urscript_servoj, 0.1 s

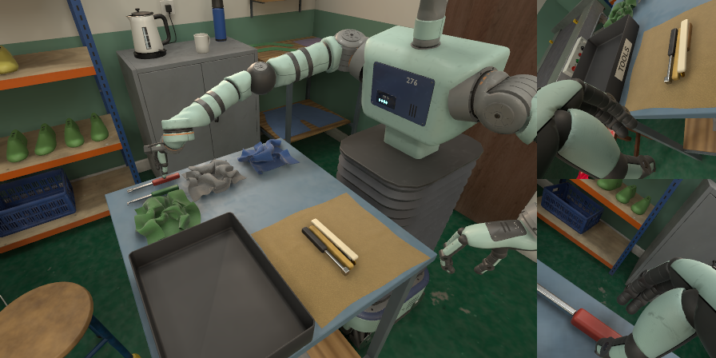R joints 90 31 -93 29 -140 91 -86, 713 -334 42, 24 0 -97, -2 -100 0, 38, tips 13 14 105, 18 64 105, 3 64 105. L joints -3 77 28 117 126 -88 1, 397 391 164, 1 -1 -100, -70 71 -1, 31, tips 13 -18 104, 17 -61 106, 4 -61 106. Torso joints 201. Base. Camera 829 481 576, -42 -68 -60, -85 53 -1
servoj([1.5634, 0.5395, -1.6259, 0.4979, -2.4518, 1.5816, -1.5029]) # right
rq_move(136) # right
set_thumb([0.013, 0.014, 0.105]) # right
set_index([0.018, 0.064, 0.105]) # right
set_middle([0.003, 0.064, 0.105]) # right
servoj([-0.0582, 1.3451, 0.4900, 2.0392, 2.2046, -1.5366, 0.0176]) # left
rq_move(157) # left
set_thumb([0.013, -0.018, 0.104]) # left
set_index([0.017, -0.061, 0.106]) # left
set_middle([0.004, -0.061, 0.106]) # left
set_torso([0.201])
set_base([0.000, 0.000, 0.0000])

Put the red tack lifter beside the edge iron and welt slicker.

servoj([1.5424, 0.4959, -1.6179, 0.4228, -2.4440, 1.5469, -1.5116]) # right
rq_move(135) # right
set_thumb([0.013, 0.014, 0.104]) # right
set_index([0.018, 0.065, 0.105]) # right
rq_move(158) # left
set_index([0.017, -0.061, 0.105]) # left
set_middle([0.003, -0.061, 0.106]) # left
